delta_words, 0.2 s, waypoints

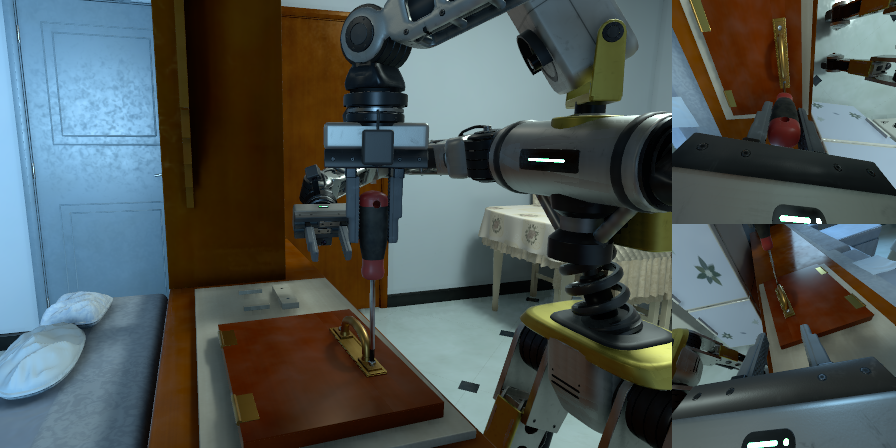R -8 184 763, 16 41 -90, -98 0 -17, 45. L 43 100 519, 0 100 -1, 100 0 0, 33. Base. Camera 298, 0 17 98, 100 0 0

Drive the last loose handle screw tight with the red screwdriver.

R near 1 L down 4 cw 7 close 33 B500500500
